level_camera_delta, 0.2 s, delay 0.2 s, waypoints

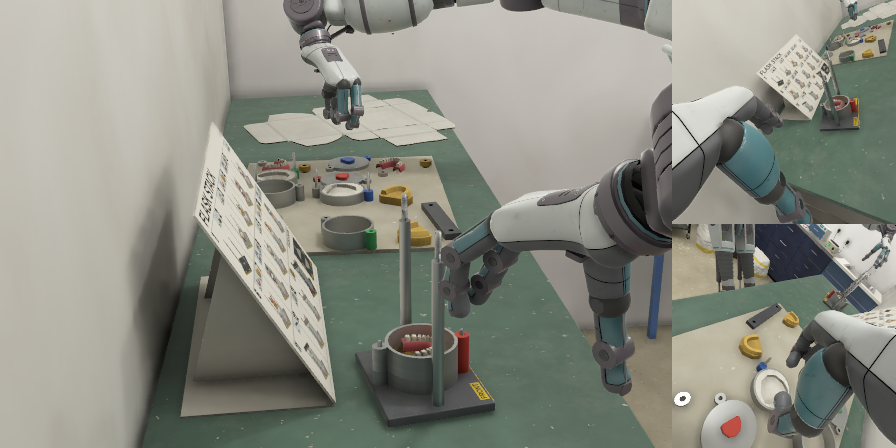R -7 479 1779, -1 100 -4, 42 -3 -91, 23, tips 24 28 134, 25 88 135, 8 54 93. L 154 359 669, -4 97 23, 69 19 -70, 119, tips 22 14 152, 30 -130 154, 6 -130 154. Base. Camera 620, -1 36 93, 100 4 0

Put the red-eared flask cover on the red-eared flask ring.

R493539550502493499499t500500500i500501499m500500500 L500500500500500500500 B500500500
